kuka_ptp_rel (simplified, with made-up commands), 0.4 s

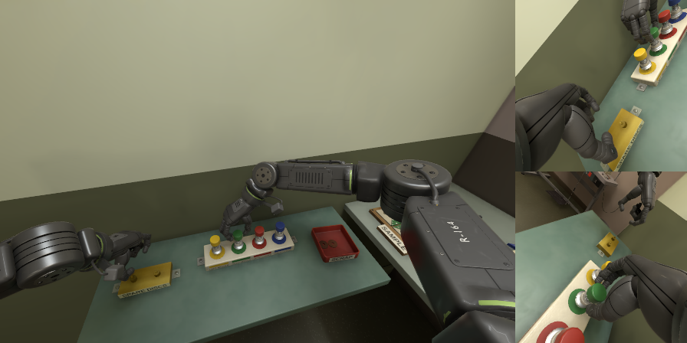R joints 90 36 -102 88 119 -53 -54, 520 -72 847, 0 -2 -100, -5 100 -2, 31, tips 13 18 105, 20 62 105, 5 61 105, -8 34 56, -18 33 50. L joints 89 62 -96 128 58 -59 51, 471 166 886, 0 0 -100, -92 40 0, 24, tips 13 -14 91, 14 -65 92, 5 -37 62, -8 -34 55, -18 -32 50. Torso joints 635. Base. Camera 139 -24 1324, 80 -22 -56, -27 -96 0

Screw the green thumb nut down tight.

R: PTP_REL {A1 -1.71, A2 -3.18, A3 2.71, A4 -5.63, A5 1.68, A6 -8.75, A7 -11.07}
R: GRIP(20.2)
R: SET_thumb({thumb_x 0.1, thumb_y 0.9, thumb_z 0.1})
R: SET_index({index_x 0.0, index_y -5.0, index_z 0.0})
R: SET_middle({middle_x 0.0, middle_y -6.2, middle_z 0.0})
L: PTP_REL {A1 0.03, A2 0.01, A3 0.02, A4 0.11, A5 -0.04, A6 -0.08, A7 0.08}
L: GRIP(24.4)
